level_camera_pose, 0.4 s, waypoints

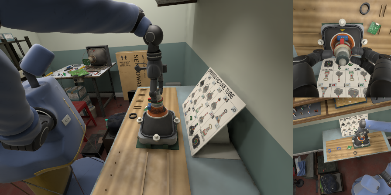R 20 308 564, 0 100 -1, 20 1 98, 48, tips 0 -36 160, 15 34 161, -15 35 161. Base. Camera 522, -4 48 88, 100 8 0
R505577391500600499520501598048t500500500i500500500m500500500 B500500500

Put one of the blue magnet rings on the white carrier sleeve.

R501573392500600500520500598049i500501500m500501500
